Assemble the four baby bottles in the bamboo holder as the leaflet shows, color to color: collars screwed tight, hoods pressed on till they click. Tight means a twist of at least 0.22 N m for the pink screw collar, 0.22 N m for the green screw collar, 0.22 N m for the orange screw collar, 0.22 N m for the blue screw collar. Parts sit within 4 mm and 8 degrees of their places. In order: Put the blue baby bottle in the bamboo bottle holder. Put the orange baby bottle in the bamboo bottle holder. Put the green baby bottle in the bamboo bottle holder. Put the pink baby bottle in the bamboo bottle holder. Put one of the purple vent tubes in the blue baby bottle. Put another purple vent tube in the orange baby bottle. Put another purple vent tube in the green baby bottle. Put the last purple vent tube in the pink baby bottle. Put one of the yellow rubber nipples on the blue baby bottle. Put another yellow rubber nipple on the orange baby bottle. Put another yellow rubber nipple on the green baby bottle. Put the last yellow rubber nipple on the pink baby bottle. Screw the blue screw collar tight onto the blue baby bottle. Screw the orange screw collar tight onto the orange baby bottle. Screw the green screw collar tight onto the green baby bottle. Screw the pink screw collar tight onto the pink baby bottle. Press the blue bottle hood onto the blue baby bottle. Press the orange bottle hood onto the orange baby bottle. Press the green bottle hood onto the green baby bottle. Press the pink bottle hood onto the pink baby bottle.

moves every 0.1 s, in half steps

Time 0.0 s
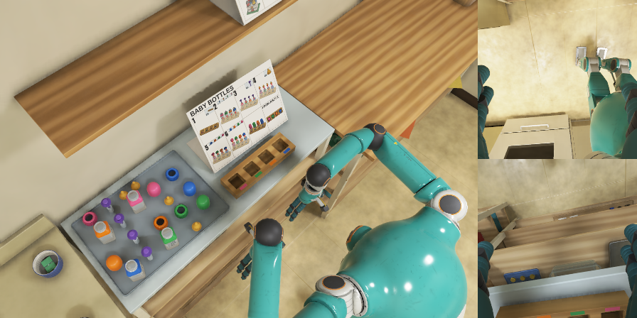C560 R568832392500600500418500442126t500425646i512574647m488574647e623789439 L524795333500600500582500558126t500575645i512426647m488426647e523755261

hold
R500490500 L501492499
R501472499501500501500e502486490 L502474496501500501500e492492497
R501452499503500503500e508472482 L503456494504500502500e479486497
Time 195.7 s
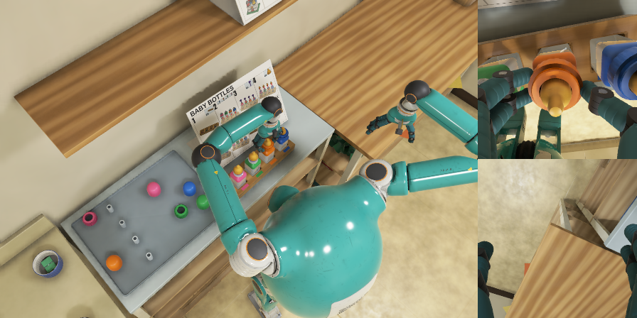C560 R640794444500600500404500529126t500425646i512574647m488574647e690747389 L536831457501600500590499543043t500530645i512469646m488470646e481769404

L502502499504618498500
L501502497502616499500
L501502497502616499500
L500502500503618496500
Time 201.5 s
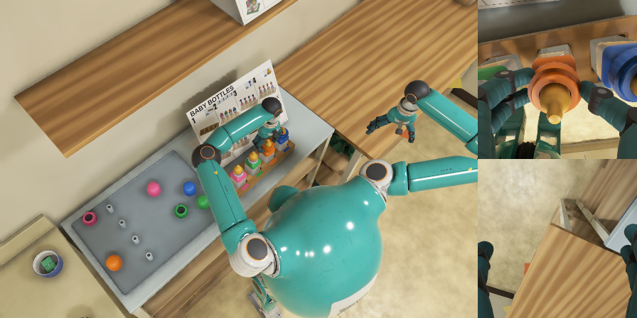C560 R640794444500600500404500529126t500425646i512574647m488574647e690747389 L536831457501600501585499552043t500529645i512471646m488468646e481769404

L501502497502608499500
L499502498502610499500
L499504498501610497500
L499504498501608497500
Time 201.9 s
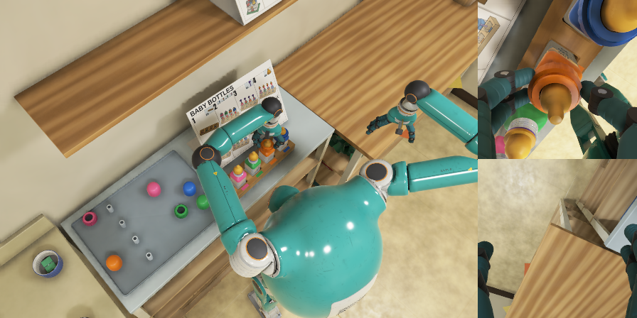C560 R640794444500600500404500529126t500425646i512574647m488574647e690747389 L536831456501600500593499463043t500529645i512471646m488468646e481772405

L499504498502590499500
L497504499502562499500
L497504499500540500500
L497506499500532500500
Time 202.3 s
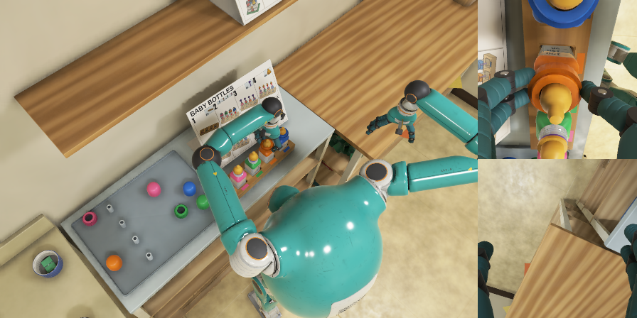C560 R640794444500600500404500529126t500425646i512574647m488574647e690747390 L537831456500600500568500427043t500529645i512471646m488468646e481772405

L497506499500530500500
L497506499499530498500
L497506499499532498500
L497506499500532500500
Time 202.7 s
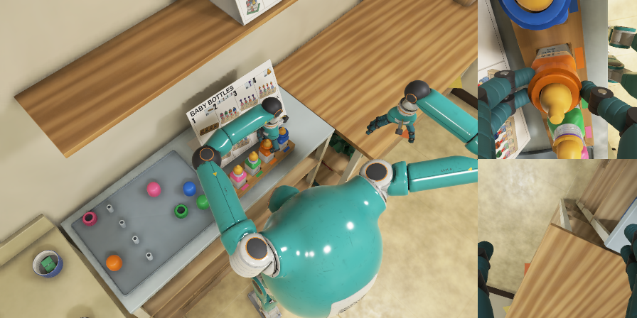C560 R640794444500600500404500529126t500425646i512574647m488574647e690747390 L537831456501600500548499412043t500529645i512471646m488468646e481773405

L497506499500528500500
L497506499500526500500
L496506500499526498500
L496506500499526498500
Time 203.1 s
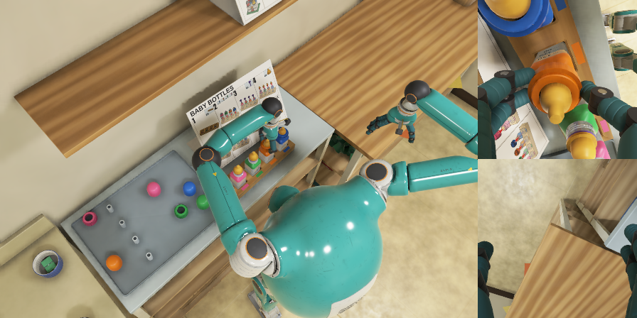C560 R640794444500600500404500529126t500425646i512574647m488574647e690747390 L537832456501600500529499404043t500529645i512471646m488468646e481773405

L496506500500526500500
L496506500500526500500
L496506500500526500500
L496506500500526500500
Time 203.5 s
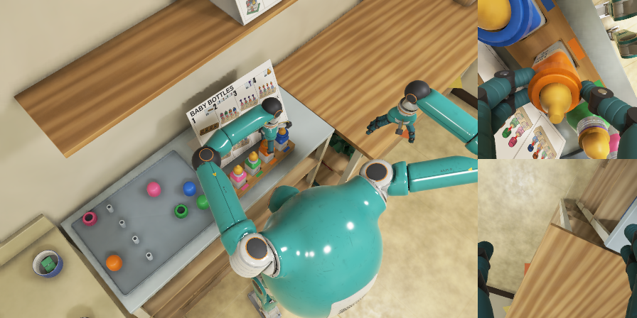C560 R640794444500600500404500529126t500425646i512574647m488574647e690747390 L536832456500600500510500401043t500529645i512471646m488468646e481774405

L496506500500522500500
L496506500498518501500
L498500501500494500500
hold
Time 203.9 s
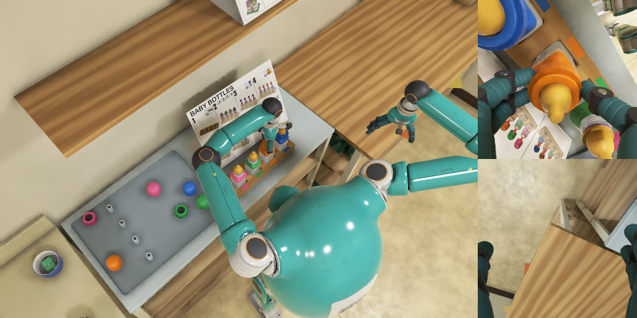C560 R640794444500600500404500529126t500425646i512574647m488574647e690747390 L536831456500600500507500400043t500529645i512471646m488468646e481774405

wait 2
L500502500
Lt500484495i500513497m500514497
L500500500t500497500i500502500m500502500
Lt500501500i500499500m500499500
Lt500502500i500497500m500497500
Lt500503500i500497500m500497500
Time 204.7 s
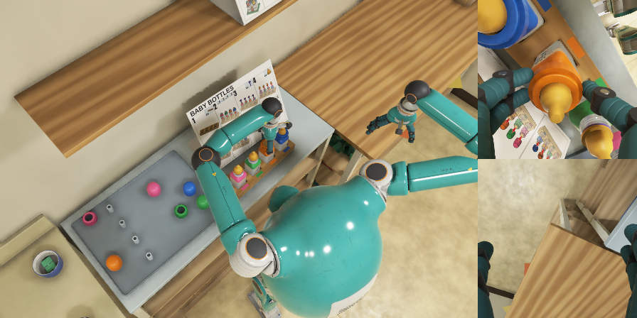C560 R640794444500600500404500529126t500425646i512574647m488574647e690747389 L536831456500600500507500400048t500532645i512468647m488466646e480774405

Lt500505500i500495500m500495500
Lt500505500m500497500
Lm500499500
hold
Li500499500
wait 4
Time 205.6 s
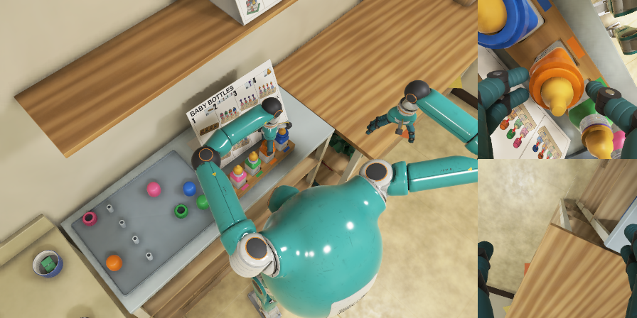C560 R640794444500600500404500529126t500425646i512574647m488574647e690747389 L536831456500600500507500400057t500537645i512464647m488463646e480774405

L500484500
L500462500
L500436500
L497422499500498500500t500502500i500498500m500499500
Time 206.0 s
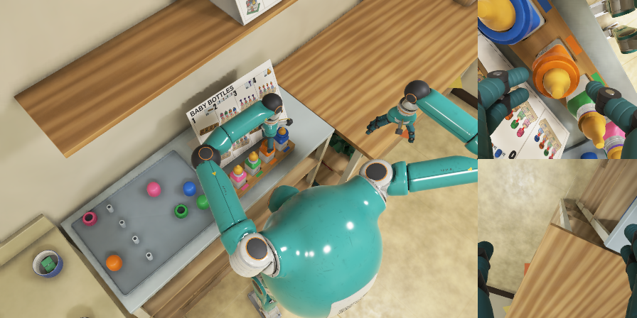C560 R640794444500600500404500529126t500425646i512574647m488574647e690747389 L536824456500600500507500400057t500537645i512464647m488463646e481769404

L484430490500492500500
L466452477500482500500
L442476460498470501500
L421490446498460501500
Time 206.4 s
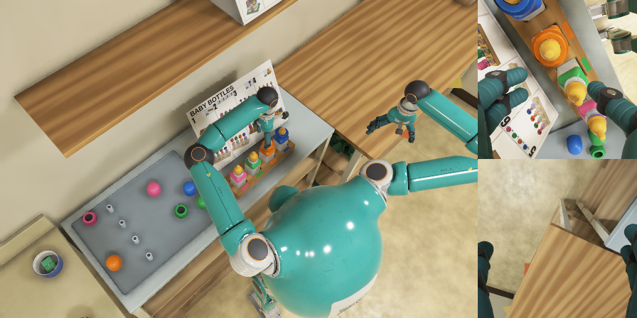C560 R640794444500600500404500529126t500425646i512574647m488574647e690747389 L531813452500600501517501401059t500539645i512462647m488462646e474763400

L407498435498454501500
L401500429498450501500
L401502429498448501500
L400502427498448501500
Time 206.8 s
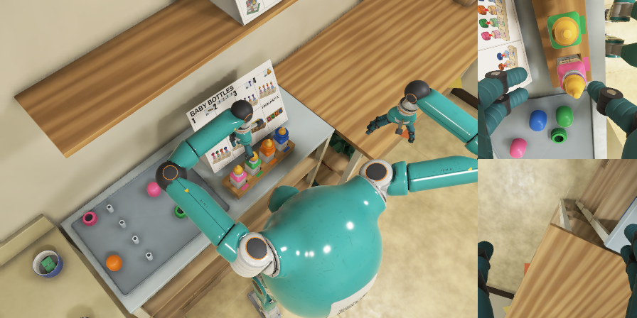C560 R640794444500600500404500529126t500425646i512574647m488574647e690747389 L508812436500600501555500417060t500539645i512462647m488462646e454763383

L401502429498450501500e434492401
L400504432498450501500e444492398
L406522433498450501500e451502399
L408542434496452502500e459512402
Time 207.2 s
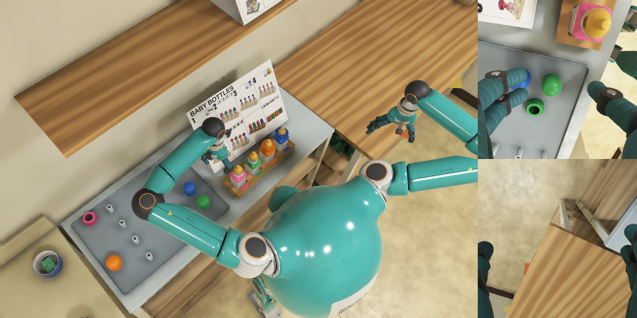C560 R640794444500600500404500529126t500425646i512574647m488574647e690747389 L486814421500600501583500444060t500539645i512462647m488462646e441762360

L413558439498456501500
L419568442498458501500
L421574441498458501500
L420572444499460503500
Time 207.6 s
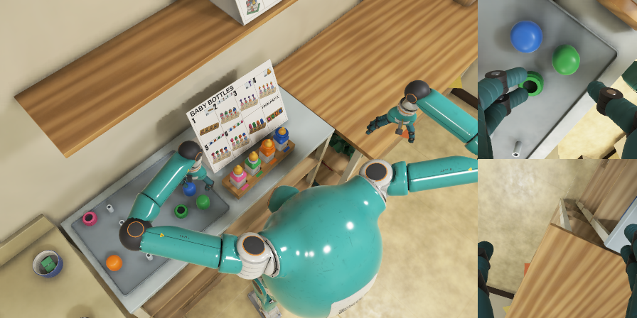C560 R640794444500600500404500529126t500425646i512574647m488574647e690747389 L468829408501600500597499474060t500539645i512462647m488462646e435767340

L430564450499464503500
L443556459498470501500
L459544472500478500500
L476528483501488502500
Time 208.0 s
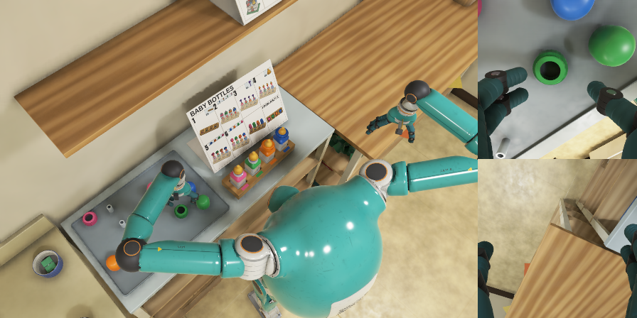C560 R640794444500600500404500529126t500425646i512574647m488574647e690747389 L455841399501600500600499497060t500539645i512462647m488462646e434770328

L489514492501494502500
hold
L500500500
hold
L500502500
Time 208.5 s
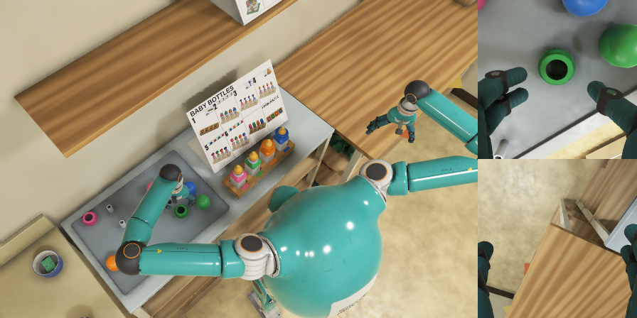C560 R640794444500600500404500529126t500425646i512574647m488574647e690747389 L453843398500600500600500500060t500539645i512462647m488462646e434770327

L500520500
L500542500
L500554500e498516514
L500558500
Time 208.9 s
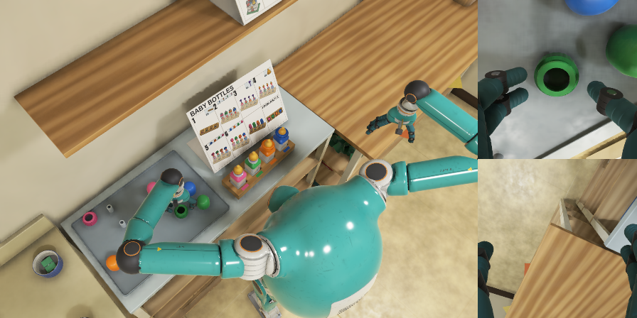C560 R640794444500600500404500529126t500425646i512574647m488574647e690747389 L453852398500600500600500499060t500539645i512462647m488462646e434773328

L500544500
L501530497
L500514500
hold
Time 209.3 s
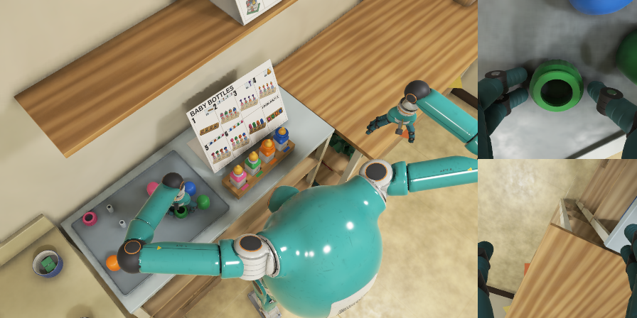C560 R640794444500600500404500529126t500425646i512574647m488574647e690747389 L454858398500600500600500499060t500539645i512462647m488462646e433776329

hold
Lt500496500i500504500m500504500
Lt500495500i500505500m500505500
Li500505500
Lt500495500i500505500m500505500
Lt500495500i500505500m500505500
Li500505500
